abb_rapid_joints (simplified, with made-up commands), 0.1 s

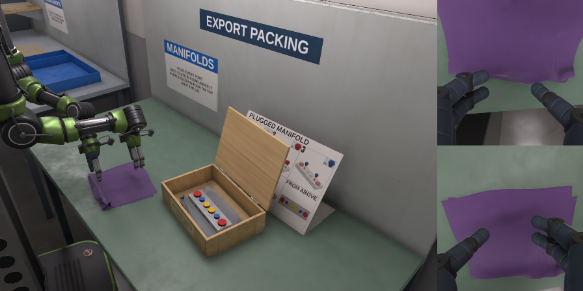R joints -7 -5 89 40 -83 90, 420 -108 92, 0 0 -100, 5 -100 0, 51, tips 0 -35 146, 12 34 147, -12 34 146. L joints -55 -8 92 25 -52 138, 269 -116 91, 0 1 -100, 5 -100 -1, 51, tips 0 35 145, 12 -34 147, -12 -33 146. Torso joints 841. Base. Camera 208 -1238 871, 38 75 -54, 89 -45 1
T_ROB_R: MoveAbsJ [-7.1,-4.7,89.2,40.3,-82.8,89.8], v10, fine, tool0;
T_ROB_R: g_MoveTo 51.4;
T_ROB_R: Set_thumb [0.0,-34.8,145.5];
T_ROB_R: Set_index [11.5,33.7,146.7];
T_ROB_R: Set_middle [-11.5,33.8,146.5];
T_ROB_L: MoveAbsJ [-55.3,-7.6,91.9,25.4,-52.1,138.1], v10, fine, tool0;
T_ROB_L: g_MoveTo 51.4;
T_ROB_L: Set_thumb [0.0,34.9,145.3];
T_ROB_L: Set_index [11.5,-33.8,146.6];
T_ROB_L: Set_middle [-11.5,-33.5,146.3];
Set_torso [840.8];
Set_base [0.0,0.0,0.0];

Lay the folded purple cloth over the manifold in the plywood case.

T_ROB_R: MoveAbsJ [-7.1,-3.0,80.4,41.1,-77.3,85.1], v400, fine, tool0;
T_ROB_R: g_MoveTo 51.8;
T_ROB_R: Set_thumb [0.0,-35.0,145.6];
T_ROB_R: Set_index [11.5,33.6,147.2];
T_ROB_R: Set_middle [-11.5,34.4,147.0];
T_ROB_L: MoveAbsJ [-55.7,-6.4,83.7,28.0,-45.6,134.4], v400, fine, tool0;
T_ROB_L: Set_thumb [0.0,35.1,145.3];
T_ROB_L: Set_index [11.5,-33.7,146.6];
T_ROB_L: Set_middle [-11.5,-33.6,146.2];
